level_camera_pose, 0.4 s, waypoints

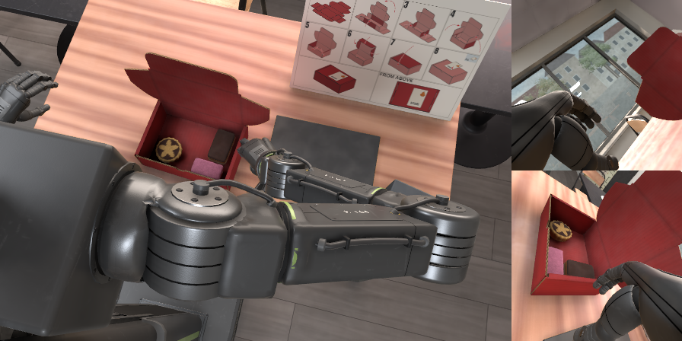R -12 910 296, 2 100 3, -54 -1 84, 58, tips 13 7 106, 20 77 106, 6 76 106, -8 34 55, -18 33 49. L -438 797 412, 39 70 59, -47 71 -53, 48, tips 13 -9 104, 17 -69 106, 3 -70 105, -10 -70 102, -23 -72 92. Base. Camera 1812, -1 95 30, 100 1 0
R497727324502600503446499584058t500500500i500500500m500500500r500500500l500500500 L390699353539570559453571447048t500500500i500500500m500500500r500500500l500500500 B500500500

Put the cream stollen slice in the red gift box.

R517730321502600501502499600068t500492499i500503499m500503500r500500499l500500501 L390699353540570559453571447047t500499500m500501500l500501500 B499500500
